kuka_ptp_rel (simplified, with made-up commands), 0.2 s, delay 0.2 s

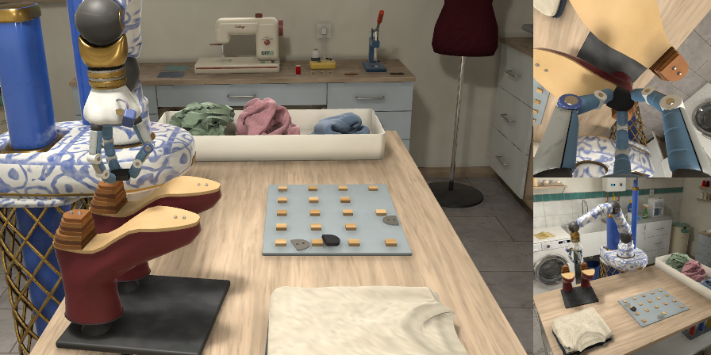R joints 55 30 -31 88 17 67 89, 180 -476 274, 1 2 -100, -100 -3 -1, 29, tips 0 -22 145, 19 12 145, -19 11 146. Torso joints 592. Base. Camera 463 -1462 637, -3 93 -36, 100 3 -2

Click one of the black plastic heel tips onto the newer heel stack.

PTP_REL {A1 3.12, A2 3.16, A3 -0.37, A4 -3.98, A5 1.25, A6 1.35, A7 0.10}
GRIP(14.2)
